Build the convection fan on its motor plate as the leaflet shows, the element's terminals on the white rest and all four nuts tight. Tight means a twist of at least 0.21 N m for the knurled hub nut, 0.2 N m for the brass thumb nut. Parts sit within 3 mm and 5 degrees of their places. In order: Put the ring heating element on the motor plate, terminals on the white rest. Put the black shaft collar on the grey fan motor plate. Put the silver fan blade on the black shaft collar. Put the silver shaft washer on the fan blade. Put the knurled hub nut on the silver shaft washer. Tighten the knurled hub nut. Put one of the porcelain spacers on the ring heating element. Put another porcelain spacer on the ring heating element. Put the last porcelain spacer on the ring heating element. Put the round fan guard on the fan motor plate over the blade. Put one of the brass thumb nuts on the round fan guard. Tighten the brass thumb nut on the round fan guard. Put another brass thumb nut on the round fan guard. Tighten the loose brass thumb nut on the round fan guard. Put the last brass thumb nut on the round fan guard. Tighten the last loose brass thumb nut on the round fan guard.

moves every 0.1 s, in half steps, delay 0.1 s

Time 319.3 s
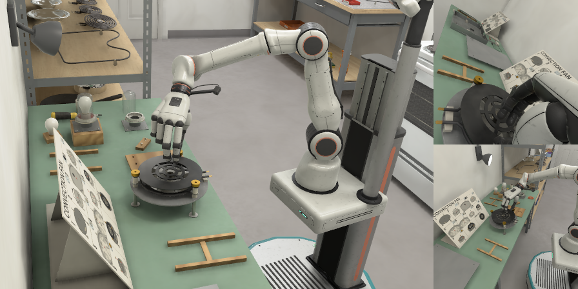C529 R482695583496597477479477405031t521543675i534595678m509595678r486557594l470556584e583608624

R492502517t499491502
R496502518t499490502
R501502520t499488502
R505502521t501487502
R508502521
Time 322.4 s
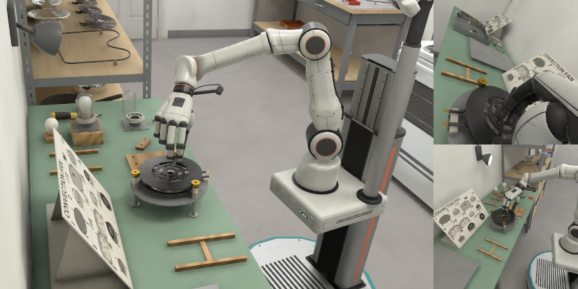C529 R484695583496597477480477405031t522543676i534595678m509595678r486557594l470556584e585607624

R483502509t496492501
R486500512t497491501
R489502514t498490501
R491502519t498489502
R493502521t499488502
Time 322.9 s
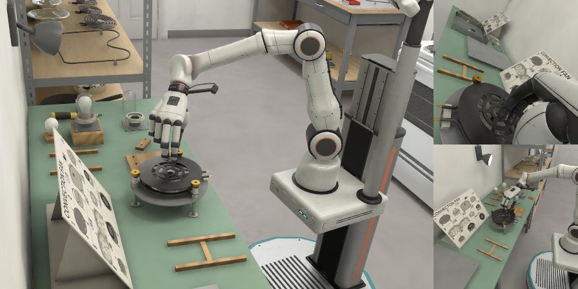C529 R480695584496597477480477405030t520543675i534595678m509595678r486557594l470556584e582608624

R499502524t499486503
R505502521
R509502522t503486502
R512502519t505490501
R515500514t506496501
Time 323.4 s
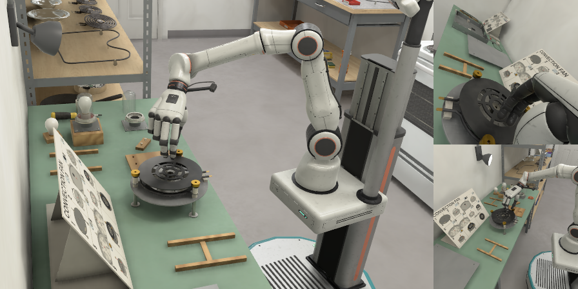C529 R480695589496597477480477405044t517530677i534595678m509595678r486557594l470556584e582608626

R516498509500498500500t505502500
R516496507t503505500
R517498502t503507499
R516500501501500499500t502508499
R510502504506500497500t502508499
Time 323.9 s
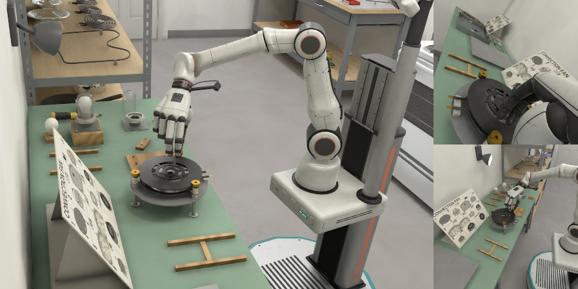C529 R484695591496597477481477405044t522529678i534595678m509595678r486557594l470556584e584607626

R504504507510500495500t501508499
R502504510510500495500t501507499
R502504510510500495500t500506499
R503504508510500498500t499503499
R502504507507500498500t498499500
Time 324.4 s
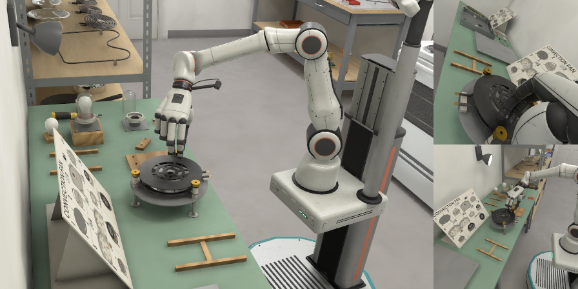C529 R485697594499599484481484403034t523539676i534595678m509595678r486557594l470556584e584607625

R502500504504500498500
hold
Rt500499500
Rt500499500
Rt500504500i500496500m500496500
hold
